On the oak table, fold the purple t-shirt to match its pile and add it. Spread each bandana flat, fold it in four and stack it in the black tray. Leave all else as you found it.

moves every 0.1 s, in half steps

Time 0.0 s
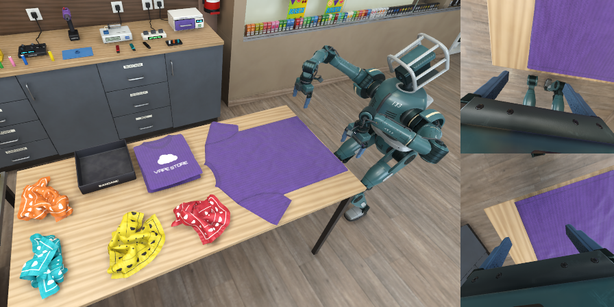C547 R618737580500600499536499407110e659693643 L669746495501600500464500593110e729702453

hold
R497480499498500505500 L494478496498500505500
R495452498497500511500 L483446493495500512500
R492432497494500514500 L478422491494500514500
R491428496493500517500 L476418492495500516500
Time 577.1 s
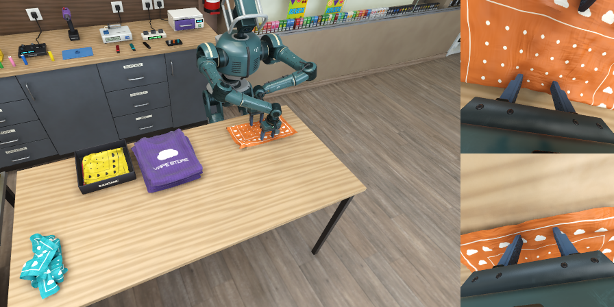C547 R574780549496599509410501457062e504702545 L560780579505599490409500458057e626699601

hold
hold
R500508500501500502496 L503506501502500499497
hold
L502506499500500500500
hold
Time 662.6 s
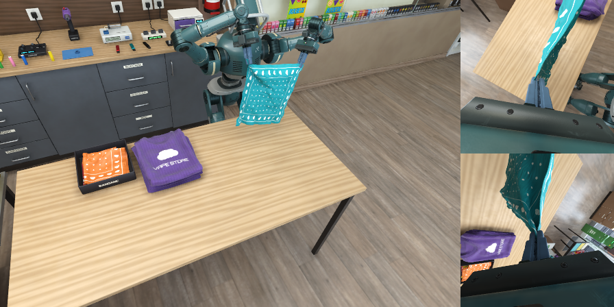C547 R535663546522585453584459465003e455649566 L603681580471582451438523575002e656670662

R482524539506492508500 L494480546518504486500
R482522539506494508500 L493482544517504485500
R482518539506494508500 L490486541515506486500
R482516539508494507500 L489490539511506487500
R482514539507494505500 L486492539510506488500
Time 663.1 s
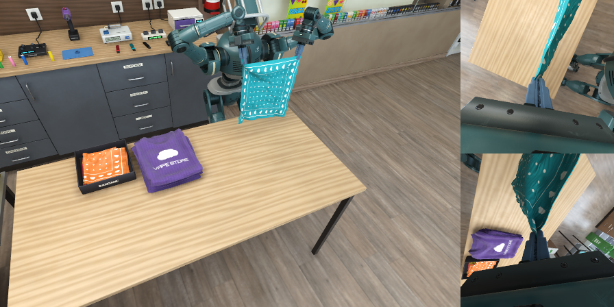C547 R530669557519589459589467469003e451650567 L601677592480591465444519581002e653664661

R483512538505494506500 L485492537508506489500
R483510538505496506500e489496510 L486492534506506490500
R484510535505496506500e488496511 L488494533506506490500
R483510533505494504500 L486496534506508490500
R485508532505494504500 L487496531507506492500
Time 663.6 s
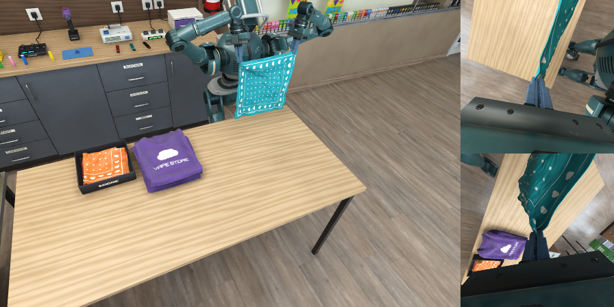C547 R525672567517592464592472472003e448650569 L597675602488595471451519585002e651660661

R485506532505496504500 L489496531505506493500e492484506
R487506531505496504500 L488498529504506491500
R486506530505496504500 L488500529505504493500
R488504524505496504500 L490500523505504493500
R494502514 L496500513
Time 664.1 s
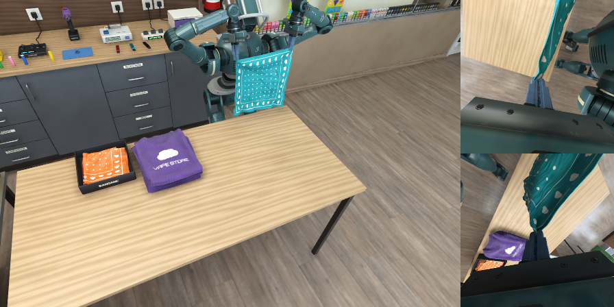C547 R521674575515594469594477475003e447650570 L594674609493597476456519588002e649657662

hold
hold
L500500500
hold
hold
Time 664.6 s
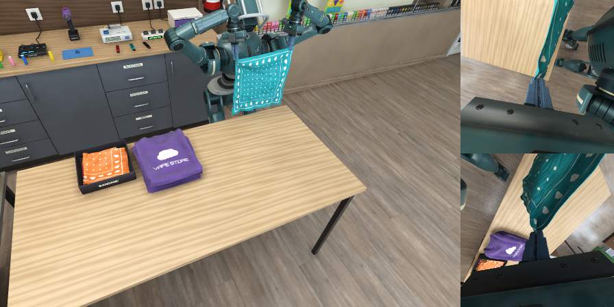C547 R521674576514594469594477475003e447650570 L594674610494597477457518588002e649657662

hold
hold
R498500501
hold
hold
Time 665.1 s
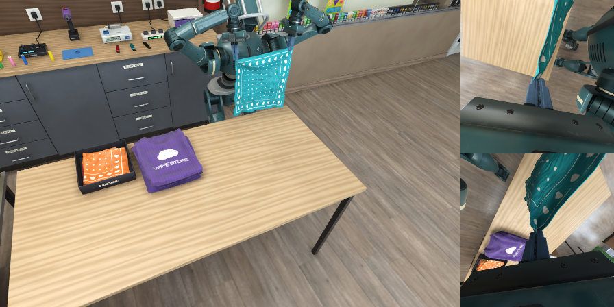C547 R521674576514594469594477475003e447650570 L594674610494597477457518588002e649657662

hold
hold
hold
hold
hold
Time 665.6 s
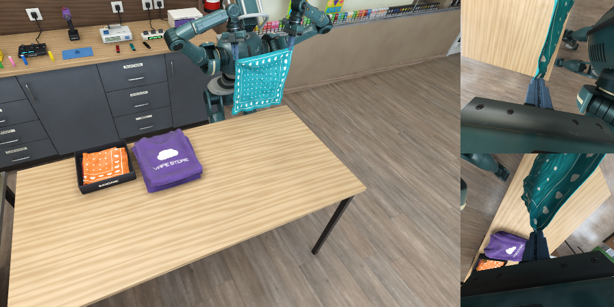C547 R521674576514594469594477475003e447650570 L594674610494597477457518588002e649657662

hold
hold
hold
hold
hold
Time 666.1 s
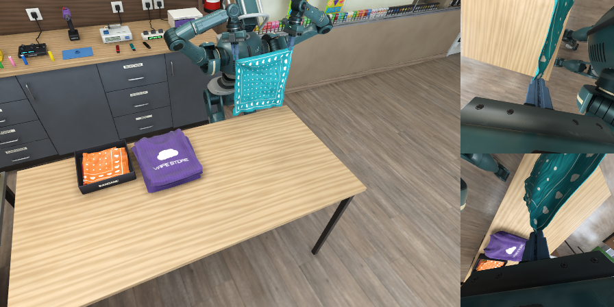C547 R521674576514594469594477475003e447650570 L594674610494597477457518588002e649657662

hold
hold
hold
hold
hold
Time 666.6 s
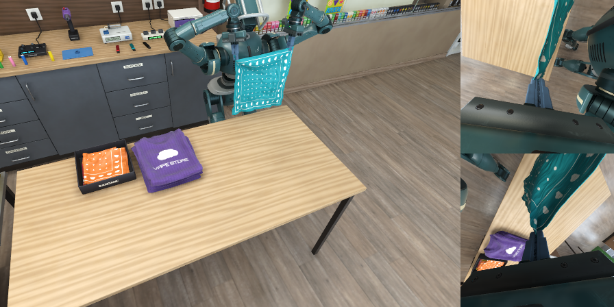C547 R521674576514594469594477475003e447650570 L594674610494597477457518588002e649657662

hold
hold
hold
hold
hold
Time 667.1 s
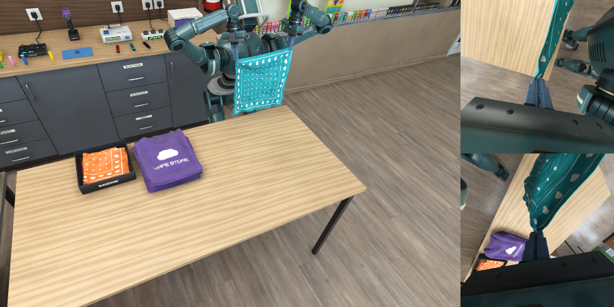C547 R521674576514594469594477475003e447650570 L594674610494597477457518588002e649657662

hold
hold
hold
hold
R500514496500498500500 L504512498
R500526491498496501500 L506526495
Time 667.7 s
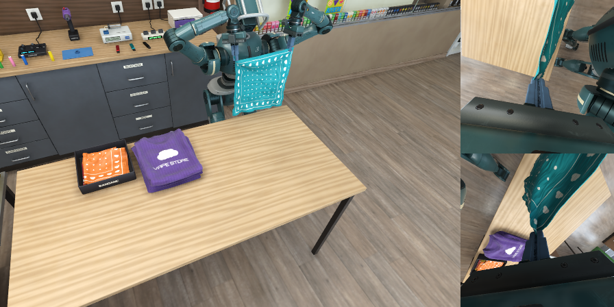C547 R521676575515594469594477476003e446650569 L594676610494597477457519588002e649657662

R501532488499496503500 L507534492
R503534487501496502500 L507534492
R504536487504498503500e495512494 L508534489502500499500
R506536486e496512493 L508536485504500498500
R507536483502500504500e500514487 L510538484505500497500
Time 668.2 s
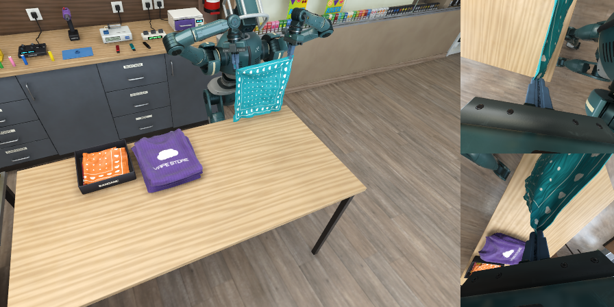C547 R522685572514595471595479477003e445654567 L596686606494597478457517589002e652662662

R508538480504500503500e502516486 L511538481
R509536478504500503500 L511536478503502501500
R510536475 L512534476503502501500e505512493
R512536471503500501500 L514534470504500500500e503508489
R514536466504500503500 L515534468
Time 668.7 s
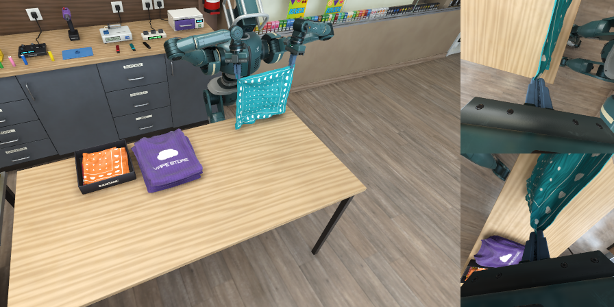C547 R525695565513596474595481477003e446659563 L599696599494598482457514589002e653665659

R517534462 L517534464502500499500
R517534462503500501500 L519534463502500499500
R517536462503500501500 L518536461503500501500
R516538460504500503500 L518536461
R517538460 L518538461
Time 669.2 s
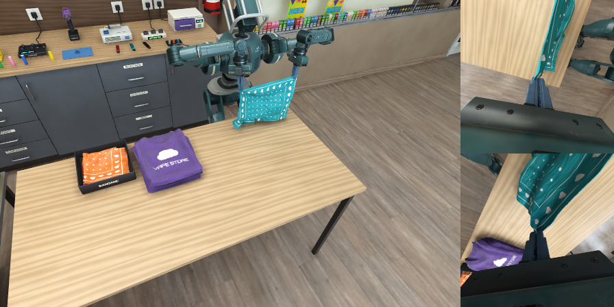C547 R530705555511597477596483477003e450664558 L604706589494598484457512589002e654670654

R518538461501500502500 L518538461500500500500
R516540460501500502500e514512488 L518540461e500512482
R517542460501500502500 L520540460501500502500e500512482
R519542459501500502500 L520540460e499514480
R519542459501500502500 L519542459
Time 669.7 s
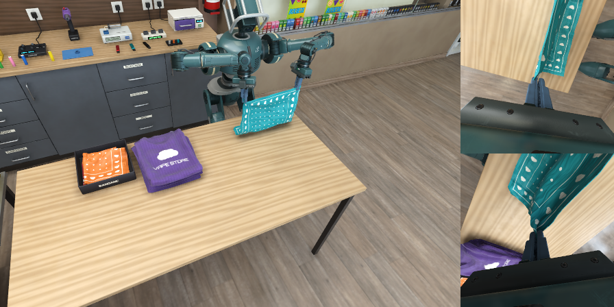C547 R535717544510597479596485476003e454668554 L609717579493599484457511590002e654674649

R517542458503502501500 L519542459500500500500
R517542458 L519542459501500502500
R518542457501500502500 L521544458
R518544457 L521544458
R518544457501500502500 L520542456
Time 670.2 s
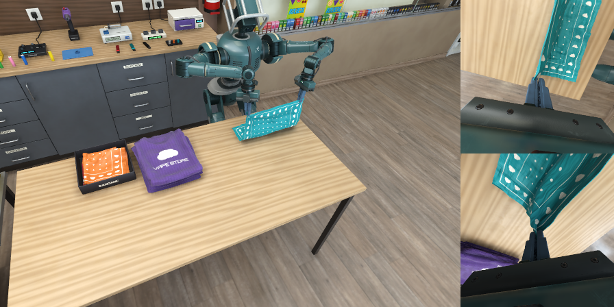C547 R540729533509598481596486476003e459674550 L614729568492599485457510590002e654679642

R518542457 L518542457
R520542456 L521542458e492510475
R518542457 L521542458497500499500
R518542457e522514491 L519540459
R518542457 L519542459498500496500
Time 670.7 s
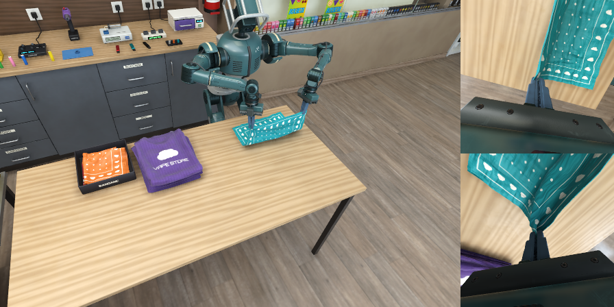C547 R546740522509598481596487476003e466679546 L619740556492598484457511590002e652684635

R519540459497500499500 L519540459
R517540460 L519540459497500499500
R517540460 L519540459497500499500
R517540460 L519540459
R516538460 L518538461498500496500
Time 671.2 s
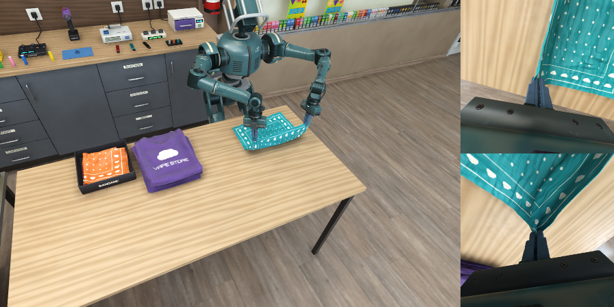C547 R551751511509598480596486476003e473685544 L625752545494598483457513589002e649690627

R517536462 L517538464
R517536462497500499500 L516536465496500497500
R515536463495500498500 L517536464494500496500
R516534465495500498500 L516534465493498495500
R516532465495500498500 L517532467495498494500
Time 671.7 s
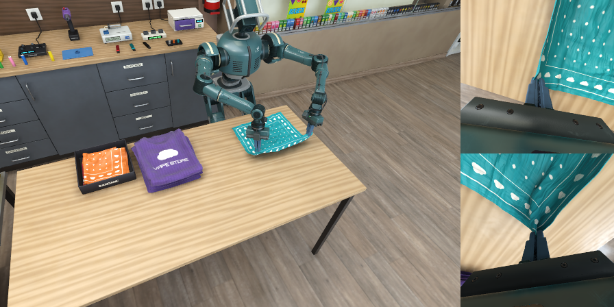C547 R555761501511597478596484476003e481692543 L629762536498598479457518589002e644696621

R515532468 L515532468495500496500e481512476
R513532469497500499500 L513532469494500496500
R514530470495500498500 L514530470494500496500
R515530472 L514530470495500496500
R512528471496500500500 L513530473495498496500
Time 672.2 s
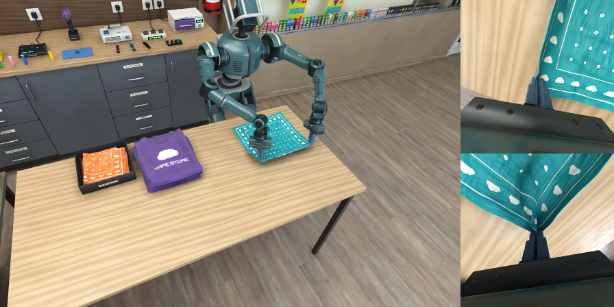C547 R559770493512596475596482477003e488698543 L633770527501597474458524588002e639701615

R511528474495500498500 L513528473494500496500
R510526477495500498500 L512526476493500495500
R509526478495500498500 L510526477491500496500
R509524478494500496500 L510526479491500496500
R508522480494500496500 L511522481491498496500
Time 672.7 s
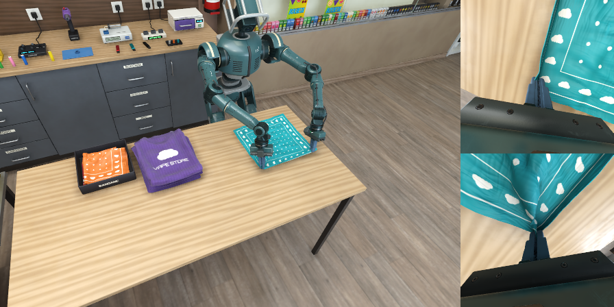C547 R562777486514594470595479477003e494704544 L636777521505594467459532585002e635706611

R505512488 L505514488
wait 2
R500502500
hold
R499502498
R500500496497500499500
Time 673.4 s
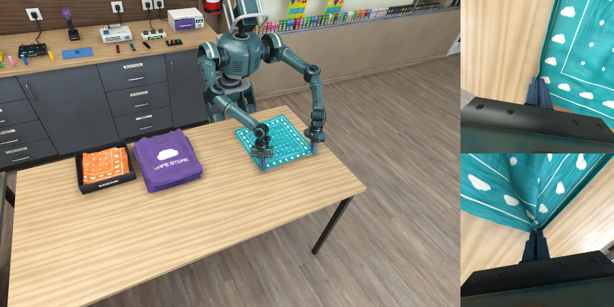C547 R563778485515594469595478478003e496705544 L636779520505594466458533585002e634707611

R503500492495500498500
R503500489495500498500
R503502487495500498500
R503502487495500498500
R502502490495500498500
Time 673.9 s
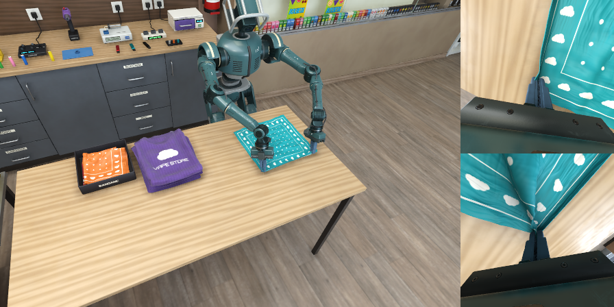C547 R564778483517592464594475479003e496706544 L636779520505594466458533585002e634707611

R501500493
R498500496497500499500
hold
hold
R499502498500500500510 L502500499500500500510
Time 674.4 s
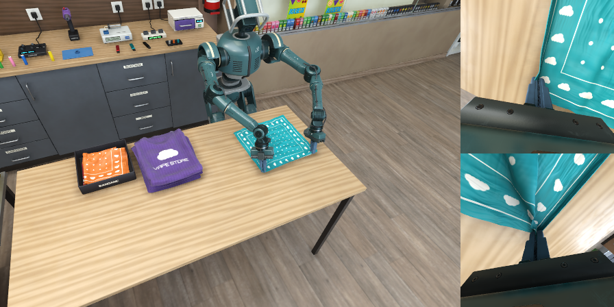C547 R564778482518591463594474479003e495706544 L636779520505594466458533585003e634707611

R498502496500500500519 L503500496500500500522
L500500496
R501496497500500500512 L500498496
R502484499 L501488497502500499500
R500470500503502501500 L500476500
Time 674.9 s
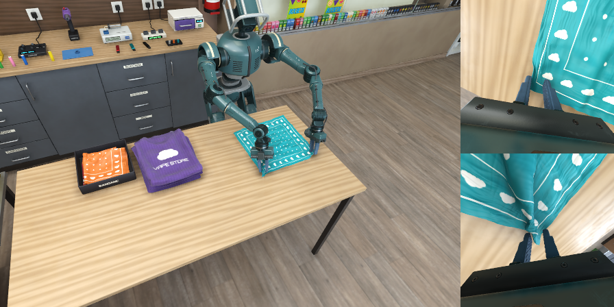C547 R564776481517591463594474479024e495705544 L637777519506594467458532585024e633707610

R498462501504504500500 L500466500502500499500
R499462503504504500503 L503466501504500498500
R500466504504504500500 L501468502504500498503
R500470504506508499500 L501470502504500500500
R497474511509514500500 L501472506506500499500
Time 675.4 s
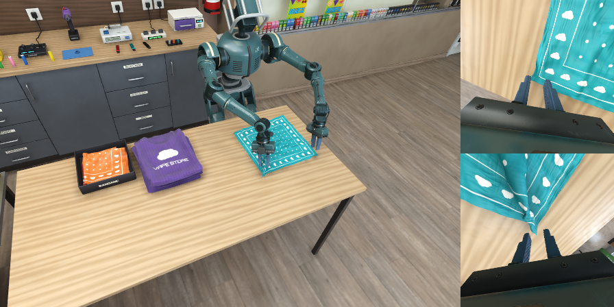C547 R563767482515593467593475472027e495700544 L637768520507595470459530586027e634703610

R493476517511518499503 L497474511509500500500e497476499
R489478526511520499500 L493476522509500500500
R483478533513524498500 L490478532509500500504
R481480541513524498500 L489478544510500502500
R481484546513524498504 L484480548510500502500
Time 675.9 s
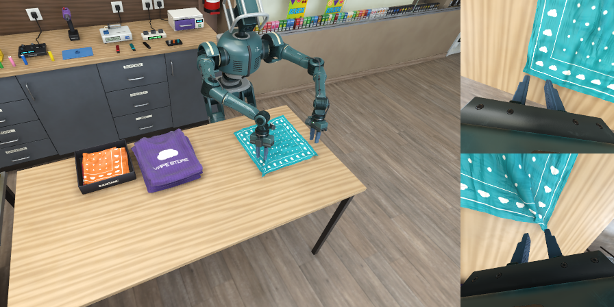C547 R559761491511596475584478451034e490695543 L635762528506597478458522588031e637697613

R479488547513524500500 L484484551510500502500
R479490547513524500500 L482488552510500502504
R482494543513522500500e478484500 L484492548510500502500e518482522
R482498539513524500500 L484498544510500502500e514484518
R483502536512524501500 L483500542510500502500
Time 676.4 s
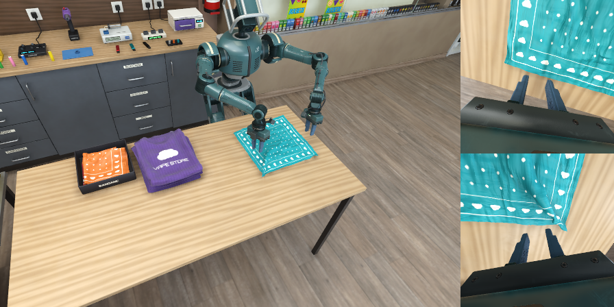C547 R554759503506599485570485431034e483691543 L630759541505599487458514590035e643692619

R484502535510522502504 L485502541511500503500
R484504535511522503500 L486504539509500504500
R485506532511522503500 L485504537508500503503
R487506531510520502500 L487506536508500503500
R486508530510520502500 L488506533508500503504
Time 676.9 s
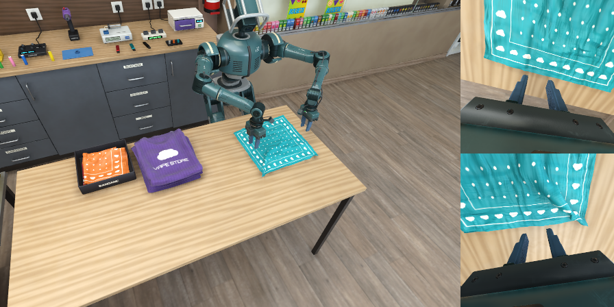C547 R550760512502600494555493417038e480691543 L626761552502600495458506590040e647692624

R487508527508518503500 L487508531506500504500
R489510526508516503500 L489510531505500502500
R490510523507516501503 L490512528505500502500
R490510521505514502500 L490510523505500502500e504494507
R495506512 L494506514e502494504
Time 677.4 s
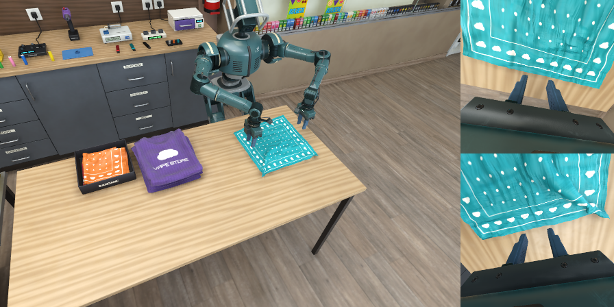C547 R547763518500600500542500409041e477691543 L623763559500600500458500591040e649692627

hold
R500500500502500499500
hold
R500500500500500500500
hold
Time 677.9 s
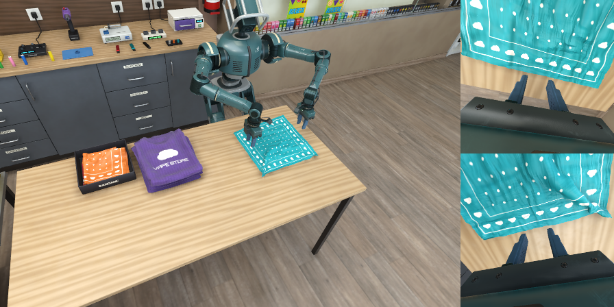C547 R547763518500600500542500409041e477692543 L623763559500600500458500591040e649692627

hold
R504510494 L501512497
R505522488 L501524493
R506532486 L502532490
R506534486 L501534493
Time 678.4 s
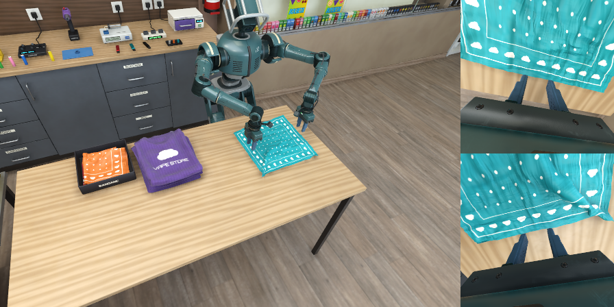C547 R548768516500600500542500409041e479694543 L623768558500600500458500591040e648694626

R505538488 L501538493
R506540490 L501540493
R503540492 L500540496
R500538496 L499538498
R500532500 L500532500
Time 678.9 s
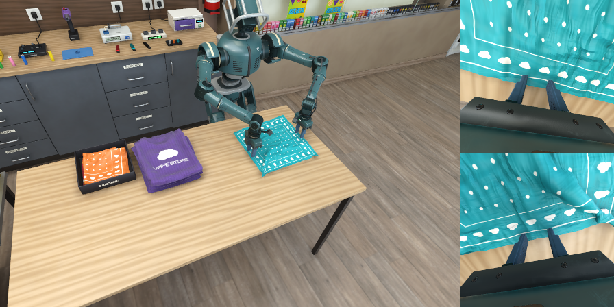C547 R549778514500600500542500409041e482700543 L623779557500600500458500591040e647700624

R500526500 L500526500
R500516500 L500514500
hold
R500506500500500500497 L500506500
hold
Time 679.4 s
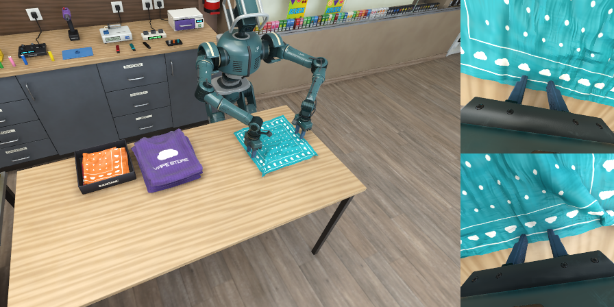C547 R549780514500600500542500409038e483702543 L623781556500600500458500591040e646702623

hold
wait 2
R500506500500500500497 L500506500501500502497
R500506500500500500496
L500506500500500500500
hold
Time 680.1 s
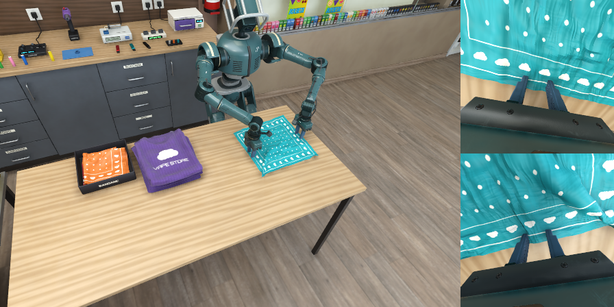C547 R549780514500600500542499409034e483702543 L623781556500600500458500591037e646702623

R500506500501500502497 L500506500500500500495
hold
hold
hold
R498506501500500500497 L501506502500500500497
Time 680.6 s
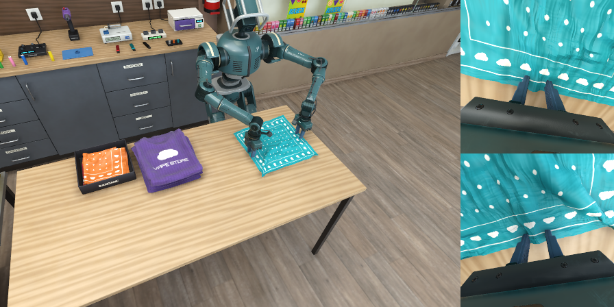C547 R549780514500600500542500409029e483702543 L623781556500600500458500591029e646702623

hold
hold
hold
R498506501502500499497 L500506500500500500496
hold
hold
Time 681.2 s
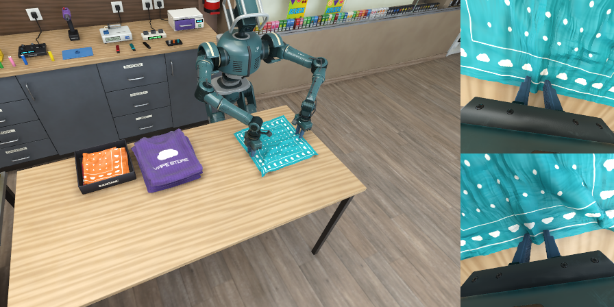C547 R549780514501600500542500409026e483702543 L623781556500600500458500591025e646702623

hold
R499506498501500502496 L500506500500500500496
hold
hold
R498506501500500500500
R498506501500500500496 L501506502500500500496
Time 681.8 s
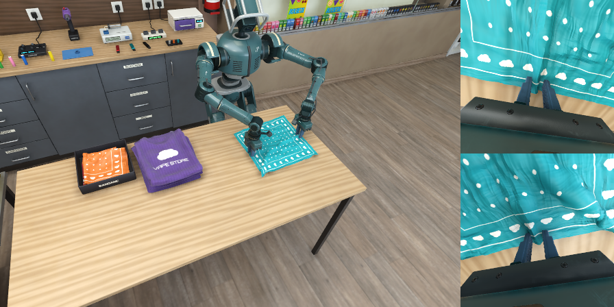C547 R549780514500600500542500409022e483702543 L623781556500600500458500591022e646702623

hold
hold
L502506499
R500506500500500500496 L502506499500500500496e497494495
Le499494498
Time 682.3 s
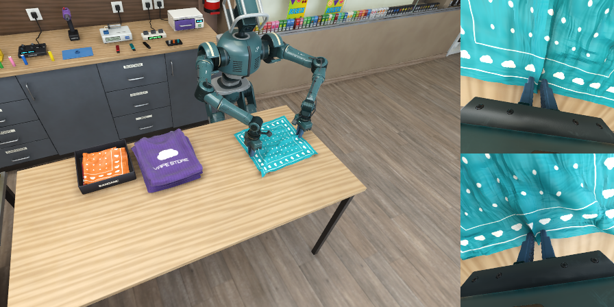C547 R549780514500600500542499409014e483702543 L623781556500600500458500591014e646701623

hold
hold
R500506500501500502496 L501506502500500500497
hold
hold
